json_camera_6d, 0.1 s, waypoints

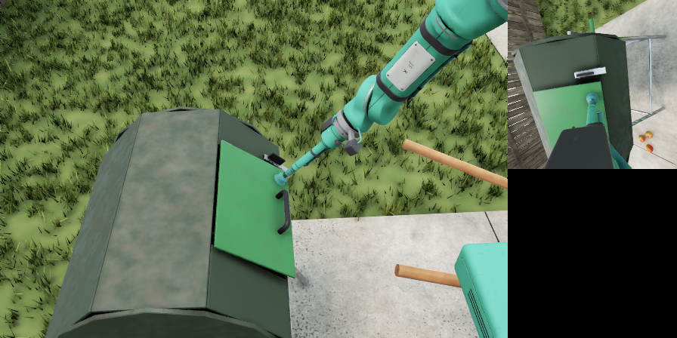R 61 27 1110, -64 55 54, 77 44 46, 40. Camera 1193, -6 -70 -71
{"arm": {"position": [0.061, 0.027, 1.110], "rotation": [-0.011, -0.709, 0.705, 0.771, 0.443, 0.457], "gripper": 0.040}}

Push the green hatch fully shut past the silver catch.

{"arm": {"position": [0.046, 0.040, 1.124], "rotation": [-0.008, -0.714, 0.700, 0.748, 0.461, 0.478], "gripper": 0.040}}
